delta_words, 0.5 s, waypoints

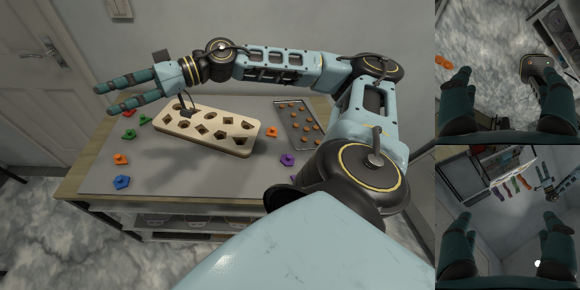R -197 209 294, -92 14 -37, 26 -49 -83, 112, tips 19 -66 131, 19 66 131, -19 66 131, -19 -66 131. L -532 297 -124, 0 100 0, 73 0 68, 112, tips 19 66 131, 19 -66 131, -19 -66 131, -19 66 131. Base. Head -43 51. Camera 544, 0 78 63, 100 0 0

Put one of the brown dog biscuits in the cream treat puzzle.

R right 235 down 157 away 107 tipaway 14 cw 14 tipright 56t500500500i500500500m500500500r500500500 L right 0 tipaway 0 B500500500
